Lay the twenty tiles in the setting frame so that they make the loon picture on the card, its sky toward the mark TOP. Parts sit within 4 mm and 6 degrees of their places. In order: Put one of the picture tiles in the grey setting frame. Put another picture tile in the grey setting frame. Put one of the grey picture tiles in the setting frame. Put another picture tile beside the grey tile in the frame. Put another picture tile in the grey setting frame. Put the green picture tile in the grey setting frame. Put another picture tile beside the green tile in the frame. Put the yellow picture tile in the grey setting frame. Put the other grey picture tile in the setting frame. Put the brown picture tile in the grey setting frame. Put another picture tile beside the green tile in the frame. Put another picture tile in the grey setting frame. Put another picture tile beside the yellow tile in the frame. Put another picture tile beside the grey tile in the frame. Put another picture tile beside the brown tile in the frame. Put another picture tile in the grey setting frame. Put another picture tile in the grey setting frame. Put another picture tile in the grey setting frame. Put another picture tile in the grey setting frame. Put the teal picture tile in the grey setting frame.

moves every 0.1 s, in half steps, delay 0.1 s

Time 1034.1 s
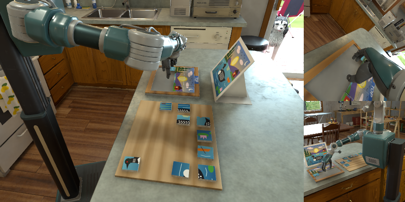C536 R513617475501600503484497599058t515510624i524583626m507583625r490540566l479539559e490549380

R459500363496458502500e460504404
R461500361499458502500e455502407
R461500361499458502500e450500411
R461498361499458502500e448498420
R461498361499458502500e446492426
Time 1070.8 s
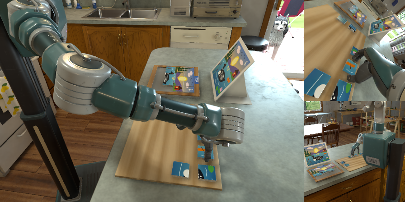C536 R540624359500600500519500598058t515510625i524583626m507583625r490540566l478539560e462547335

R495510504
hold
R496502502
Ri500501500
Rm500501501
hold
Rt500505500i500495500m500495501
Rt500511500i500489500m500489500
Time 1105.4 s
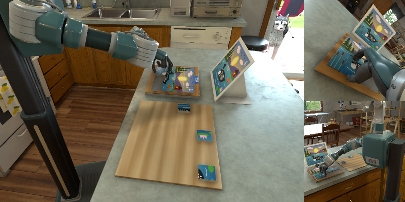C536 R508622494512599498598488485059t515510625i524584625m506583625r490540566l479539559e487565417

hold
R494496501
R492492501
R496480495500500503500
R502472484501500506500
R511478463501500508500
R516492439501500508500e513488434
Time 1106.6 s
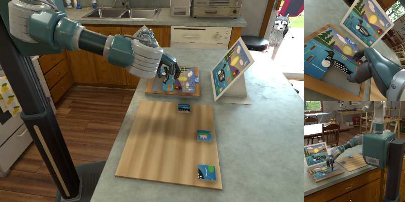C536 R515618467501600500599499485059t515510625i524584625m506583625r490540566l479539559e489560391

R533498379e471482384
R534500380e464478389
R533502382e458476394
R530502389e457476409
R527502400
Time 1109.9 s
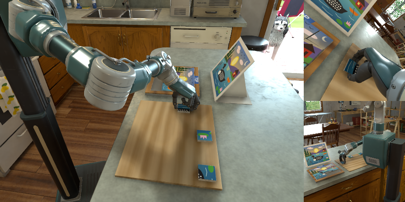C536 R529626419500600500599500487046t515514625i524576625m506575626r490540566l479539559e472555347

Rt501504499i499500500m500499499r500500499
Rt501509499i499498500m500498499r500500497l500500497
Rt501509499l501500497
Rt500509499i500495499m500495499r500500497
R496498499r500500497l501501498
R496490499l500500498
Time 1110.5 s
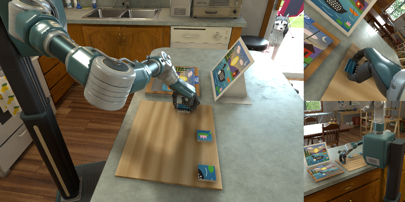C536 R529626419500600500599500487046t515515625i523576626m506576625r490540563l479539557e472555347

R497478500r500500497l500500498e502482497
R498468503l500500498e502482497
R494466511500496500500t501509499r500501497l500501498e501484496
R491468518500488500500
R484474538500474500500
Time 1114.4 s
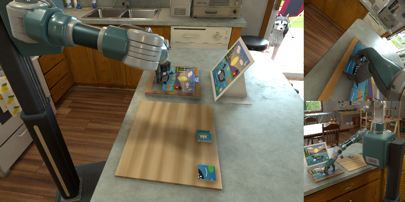C536 R504624478500600500514500599045t515515624i524575625m507575625r490542557l478541552e490548378

hold
R497502500
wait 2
R497500500501500498500t500504500i500498500m500497500
R498498499506500499500t500500501i500499500m500499500
R495494496515502497500t500499500i500501500m500501500
R494492495522502497500t500499500i500502500m500502500
R494494498522502497500t500498500i500503500m500503500
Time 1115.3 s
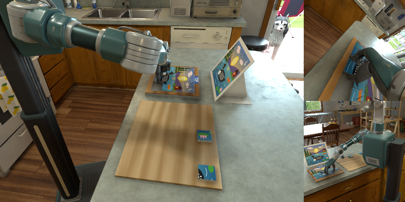C536 R504624478502600507515493599048t515513625i524576625m507576625r490542557l478541552e489549375

R495494506517500498500t500497500i500503500m500503500
R497498518t500495499i500506500m500506500r500500502l500499502
R499500524r501497504l500500503
R502500527r500498506l501498505
R502500524501500498500r500500504l500500503
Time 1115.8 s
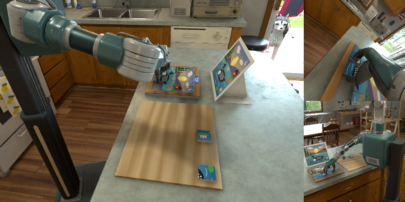C536 R504623481502599517515483597060t515507624i524583625m507583625r490540560l478541554e487553372

R501500516t500501500r500500504l500500502
R498500509t500502500r500500502l500500502
Rt500503501r500500502
Rr500500502
Rt500503501
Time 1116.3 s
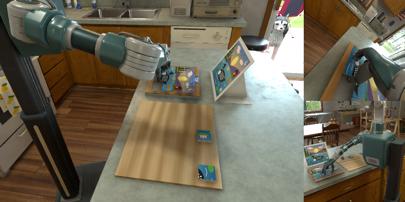C536 R505623484503598517515483597061t515507624i524583625m507583625r490540565l478540558e488553375

Rt500503500l501499501
Rt500504500
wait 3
R496500505
R498500506
hold
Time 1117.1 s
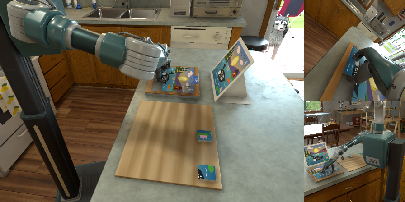C536 R504623484503599517515483597059t515509625i524583625m507583625r490540566l479539559e488553375

R498500503
Rt500502499
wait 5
Rt500501501
hold
R496498505
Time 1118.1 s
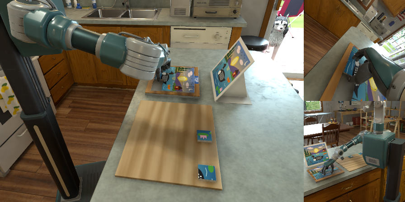C536 R505623484503598517515482597058t515510624i524583625m507583625r490540566l479539559e488554375

hold
R498500503
hold
R497500500t501502500
R496498499
R496492495
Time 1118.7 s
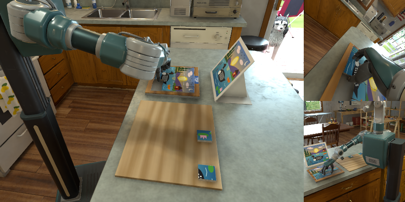C536 R505623484503598517515483597059t515509625i524583625m507583625r490540566l479539559e488554375

R499480489494506501500
R500470480490512503500
R505474461488526503500
R510484437488542503500t499500500
R519494403488562503500
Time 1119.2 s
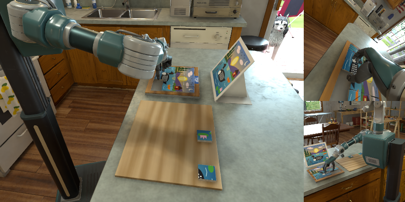C536 R506618478503599511528489596057t516511625i524583625m507583625r490540566l479539559e487551372

R524498377488578506500e456512416
R528498365490586507500e452506418
R529498364490588507500e454502429
R529500364494590505500e453500433
R529502364496590502500e452500438
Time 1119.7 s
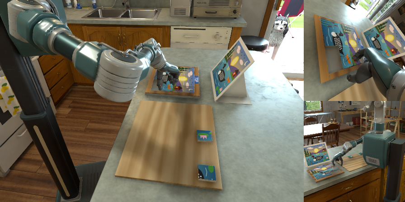C536 R513617445500600501583499556057t515511625i524583625m507583625r490540566l479539559e477553352

R528500362497590500500e455498447
R528500362497588500500e459494455
R528500362497588500500e464492462
R528500362497590500500e470490470
R529500361497590500500e474492475
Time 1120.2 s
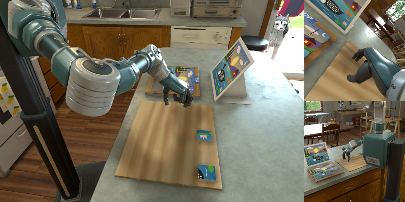C536 R520617414500600501599500489057t515511625i524583625m507583625r490540566l479539559e465552339

R529498361497590500500e477490477
R526500361497588500500e482492484
R528500362497588500500e489494489
R528502362497590500500e497500498
R529500364498588499500e502500501
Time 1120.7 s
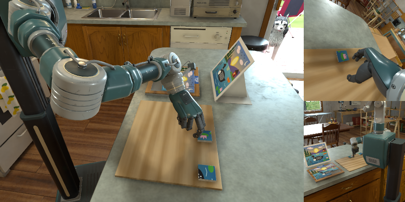C536 R528618374500600500557500418057t515511625i524583625m507583625r490540566l479539559e460550334

R525502373500582500500
R522502386500574500500
R516506411497558500500
R512506436497544500500
R506504462498528499500
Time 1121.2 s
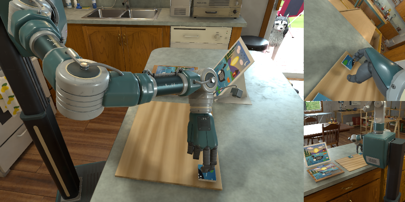C536 R534619345500600500497500400057t515511625i524583625m507583625r490540566l479539559e461551335

R504502478498516499500
R500502490
R500502497500502500500
hold
hold
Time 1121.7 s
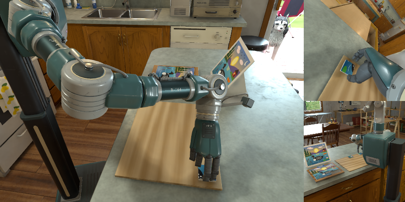C536 R536620341500600500486500401057t515511625i524583625m507583625r490540566l479539559e463552337

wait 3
R497510500
R500522500497500500500
R500530500
R499526502
R496518502
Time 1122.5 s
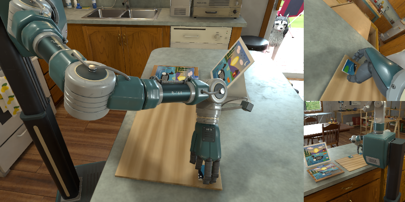C536 R536624340499600499486499401057t515511625i524583625m507583625r490540566l479539559e464554338

R496510502
hold
hold
Rt500505500i500494500m500494500
Rt500511500i500489500m500489500
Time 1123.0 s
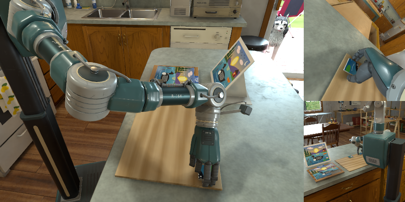C536 R536626340500600500486500401058t515511625i524583625m507583625r490540566l479539559e464555339

Rt500511500i500488500m500488500
Rt501511500i500495500m500495500
R496504499t501502499i499500499m499499499
Rt501507499i499498500m499498499r500500497l500500498
R496500499t501508499i499497500m500497499
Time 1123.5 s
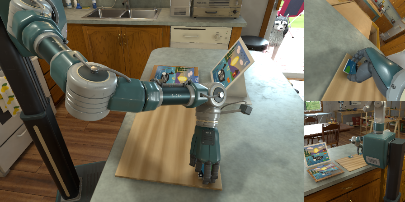C536 R536626341500600500486500401047t514513625i524575625m507575626r490540566l479539559e464555339

R496494499t501510499i500496500m500496499r500500497l501500497
R497484500t501510499i500496499r500500497
R496474502i500495499m500495499r500500497l501501498e501484496
R495466506500498500500r500500497l500500498
R495464514500492500500r500500497l500500498
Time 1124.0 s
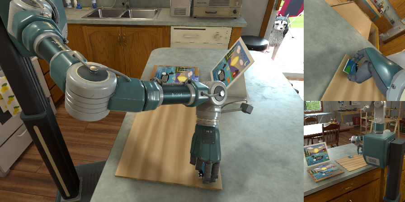C536 R536624340499600499486499401046t515514624i524574625m506574625r490540562l479539556e464553338

R491468528500480500500
R485478549500466500500t500509499r500501498l500501498
R477486576500448500500
R469494602502430501500
R464498619502416501500r500501499l500501499
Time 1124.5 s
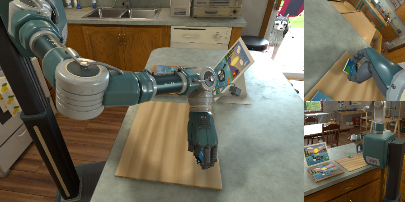C536 R533618350500600499509499400045t515514624i524574625m507574625r490541558l479540552e461550335

R463500623502412501500
R465500624502412501500e490490490
R465500624502412501500r499501499
R465498624503412500500
R463500623503412500500
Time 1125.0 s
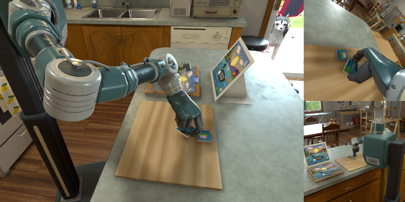C536 R525617380500600499575499434045t514514624i524574625m507574625r490542557l478541552e458549332

R463500623502412501500
R465500624502412501500
R466500626502412501500e521502516
R465500624503412502500e527496521
R465498624503412502500
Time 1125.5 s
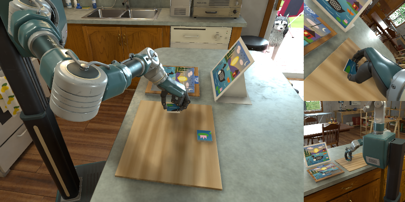C536 R516618411500600499600500505045t514514624i524574625m507574625r490542557l478541552e461551335

R466498623502412501500
R468500624503412500500
R466500626503412500500e556494558
R468502620502414501500
R470500611502422501500
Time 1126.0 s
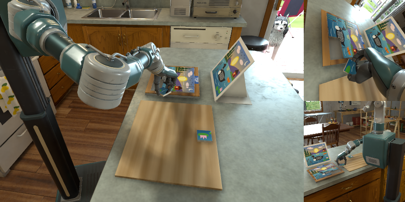C536 R509618439500600500573500568045t514514624i524574625m507574625r490542557l478541552e472551346

R476502593502434501500
R479502573502450501500
R487502550502466501500
R491502531502478501500
R495502516
